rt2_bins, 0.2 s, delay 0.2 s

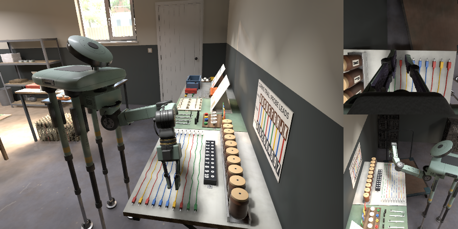R 818 -269 976, 26 -26 -93, -92 -35 -16, 20. Base. Camera 1137 -781 1501, -49 79 -38, 86 51 -3

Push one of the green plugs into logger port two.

0 146 152 108 135 143 130 212 128 128 128
